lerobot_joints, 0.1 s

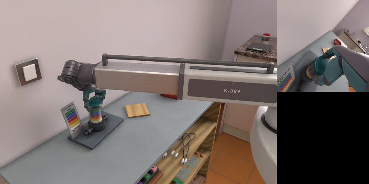R joints -6 89 260 -35 -100 106, 777 -40 1000, 1 0 -100, -23 -97 0, 58, tips 15 10 123, 24 82 123, 6 82 123, -8 28 65, -16 31 57. Torso joints 713. Base. Camera 327 713 1535, 27 -83 -48, -95 -31 -1
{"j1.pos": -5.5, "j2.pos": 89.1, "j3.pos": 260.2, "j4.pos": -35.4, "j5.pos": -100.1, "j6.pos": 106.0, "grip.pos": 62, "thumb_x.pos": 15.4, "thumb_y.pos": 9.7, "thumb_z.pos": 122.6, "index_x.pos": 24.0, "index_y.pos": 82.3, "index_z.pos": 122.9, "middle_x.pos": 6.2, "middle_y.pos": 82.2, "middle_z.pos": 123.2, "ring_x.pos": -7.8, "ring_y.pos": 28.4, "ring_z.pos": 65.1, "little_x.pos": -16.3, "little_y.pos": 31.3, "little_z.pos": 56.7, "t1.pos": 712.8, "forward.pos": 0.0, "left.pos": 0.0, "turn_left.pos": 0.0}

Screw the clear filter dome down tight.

{"j1.pos": -5.0, "j2.pos": 89.3, "j3.pos": 286.0, "j4.pos": -32.7, "j5.pos": -107.7, "j6.pos": 115.9, "grip.pos": 48, "thumb_x.pos": 15.4, "thumb_y.pos": 10.1, "thumb_z.pos": 122.6, "index_x.pos": 24.0, "index_y.pos": 82.3, "index_z.pos": 123.0, "middle_x.pos": 6.2, "middle_y.pos": 82.2, "middle_z.pos": 123.2, "ring_x.pos": -8.1, "ring_y.pos": 28.2, "ring_z.pos": 64.3, "little_x.pos": -15.7, "little_y.pos": 31.2, "little_z.pos": 57.5, "t1.pos": 713.0, "forward.pos": 0.0, "left.pos": 0.1, "turn_left.pos": 0.0}
